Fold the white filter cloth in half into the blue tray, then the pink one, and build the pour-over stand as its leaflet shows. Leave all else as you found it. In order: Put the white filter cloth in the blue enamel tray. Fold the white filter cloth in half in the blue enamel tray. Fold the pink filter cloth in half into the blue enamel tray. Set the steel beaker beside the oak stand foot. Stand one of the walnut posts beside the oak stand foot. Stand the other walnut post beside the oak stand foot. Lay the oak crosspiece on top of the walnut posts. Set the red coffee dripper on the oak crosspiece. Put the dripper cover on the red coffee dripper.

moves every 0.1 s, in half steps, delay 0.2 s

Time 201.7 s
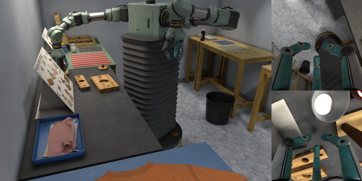C525 R371631621500600500554501584025t500479647i517510647m482510647e391556687 L549585534500600500402500479036t500526647i523486647m478487647e616541548

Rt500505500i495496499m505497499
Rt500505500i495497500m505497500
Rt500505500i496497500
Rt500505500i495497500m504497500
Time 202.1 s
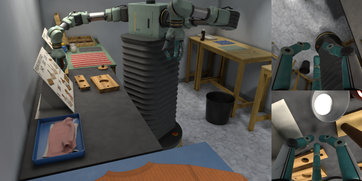C525 R371631621500600500554501584011t500485647i511506647m488507646e391556687 L549585534500600500402500479036t500526647i523486647m478487647e616541548

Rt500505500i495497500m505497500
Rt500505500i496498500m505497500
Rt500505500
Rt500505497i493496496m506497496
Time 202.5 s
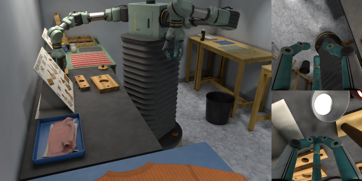C525 R371631621500600500554501584001t500491647i507504648m492504647e391556687 L549585534500600500402500479036t500526647i523486647m478487647e616541548

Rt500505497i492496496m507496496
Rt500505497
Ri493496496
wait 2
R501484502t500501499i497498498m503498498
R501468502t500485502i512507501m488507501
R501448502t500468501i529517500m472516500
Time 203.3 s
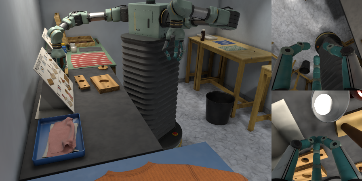C525 R371630621500600500554501584000t500492647i506503648m493504648e391556687 L549585534500600500402500479036t500526647i523486647m478487647e616541548

R502434504t500466499i533519499m468519499
R500422504500502500500t500476498
R497414504500504500500
R491410505500510500500
